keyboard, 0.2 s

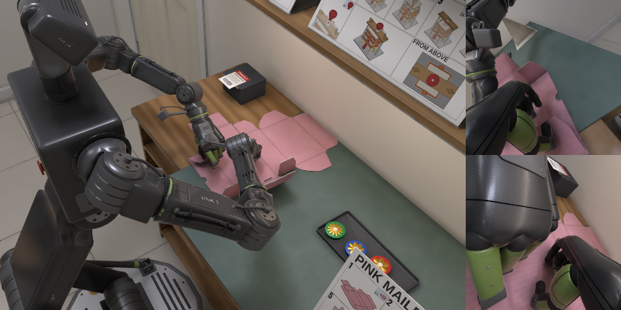R 20 1095 1015, 0 100 2, 24 -1 97, 21, tips 16 21 106, 17 72 107, 6 43 74, -10 40 66, -22 39 59. L -84 1072 1007, 7 99 -11, -50 13 85, 18, tips 18 -25 105, 17 -73 107, 6 -44 74, -10 -40 66, -21 -39 59. Base. Camera 1893, -1 72 70, 100 1 0

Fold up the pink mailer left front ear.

R> z3 L> d3 f15 s7 z3 thumb -1 2 2
